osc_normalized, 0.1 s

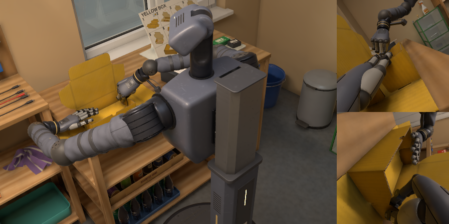R 598 -1 43, 57 1 -82, -2 100 0, 0, tips 14 37 124, 24 51 126, 7 51 125, -10 43 56, -22 42 51. L 558 232 -1, -8 -55 -83, -7 84 -54, 29, tips 54 -105 74, 27 -143 97, 5 -153 102, -18 -145 98, -40 -123 84. Base. Camera -693 670 1064, 64 -46 -62, -62 -78 -6

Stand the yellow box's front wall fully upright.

[-0.003, -0.003, 0.096, 0.034, 0.050, -0.056, 0.98, -0.002, -0.008, 0.001, -0.003, 0.011, 0.000, -0.001, 0.008, 0.001, 0.000, 0.000, 0.000, 0.000, 0.000, 0.000, 0.000, 0.000, 0.000, 0.000, 0.000, 0.000, 0.29, 0.019, 0.008, 0.002, 0.000, 0.000, 0.000, 0.000, 0.000, 0.000, 0.000, 0.000, 0.000, 0.000, 0.000, 0.000, 0.000, 0.000, 0.000]
